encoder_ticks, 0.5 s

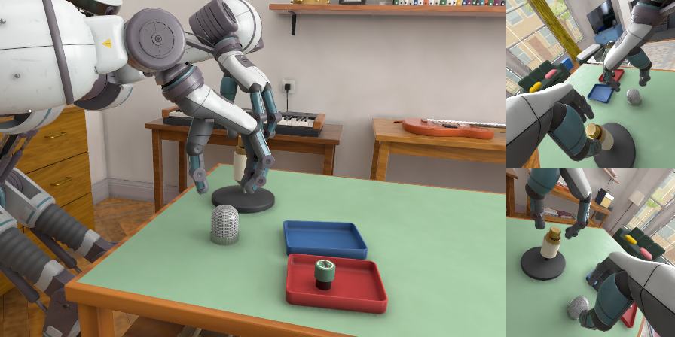R joints -18 96 65 120 92 -60 10, 648 -389 108, 0 1 -100, 89 45 0, 58, tips 21 19 153, 30 97 154, 6 97 154. L joints 143 17 -89 110 72 -72 68, 649 -207 156, 0 -2 -100, -85 52 -2, 49, tips 21 -23 153, 30 -91 154, 6 -94 154. Torso joints 270. Camera 780 -1011 323, -13 95 -29, 99 15 3
1838,3138,2791,3410,3097,1364,2158,58,21,19,153,30,97,154,6,97,154,3673,2245,1033,3304,2870,1226,2819,49,21,-23,153,30,-91,154,6,-94,154,270

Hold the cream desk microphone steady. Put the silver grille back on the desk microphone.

1839,3138,2792,3410,3098,1363,2158,58,21,19,153,30,97,154,6,97,154,3637,2347,1075,3385,2826,1284,2981,67,21,-14,153,30,-101,154,6,-102,154,269
